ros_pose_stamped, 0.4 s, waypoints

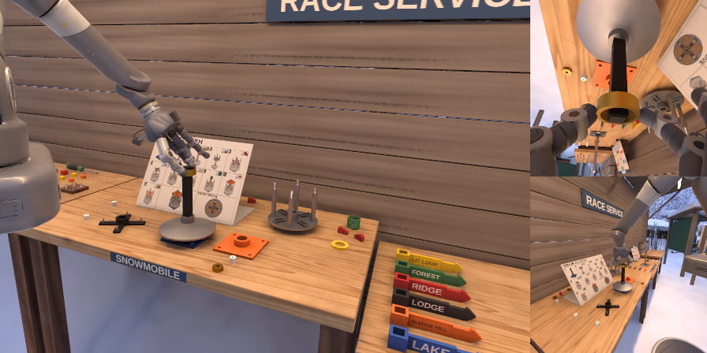R 514 320 233, 41 -38 -83, 70 71 2, 48, tips 0 -37 176, 30 94 176, 0 34 178, -30 103 174. Base. Camera 138 -654 496, 54 80 -27, 83 -55 5
pose: {position: {x: 0.5136, y: 0.3197, z: 0.2333}, orientation: {x: 0.365, y: 0.884, z: -0.102, w: 0.274}}
gripper: {position: 0.0480}
thumb: {thumb_x: 0.0000, thumb_y: -0.0374, thumb_z: 0.1759}
index: {index_x: 0.0303, index_y: 0.0943, index_z: 0.1761}
middle: {middle_x: 0.0000, middle_y: 0.0339, middle_z: 0.1780}
ring: {ring_x: -0.0303, ring_y: 0.1027, ring_z: 0.1736}
base: {forward: 0.0000, left: 0.0000, turn_left: 0.000}

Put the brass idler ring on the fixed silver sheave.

pose: {position: {x: 0.5135, y: 0.3188, z: 0.1383}, orientation: {x: 0.366, y: 0.883, z: -0.103, w: 0.274}}
gripper: {position: 0.0333}
thumb: {thumb_x: 0.0000, thumb_y: -0.0287, thumb_z: 0.1741}
index: {index_x: 0.0303, index_y: 0.0941, index_z: 0.1762}
middle: {middle_x: 0.0000, middle_y: 0.0217, middle_z: 0.1750}
ring: {ring_x: -0.0303, ring_y: 0.1080, ring_z: 0.1699}
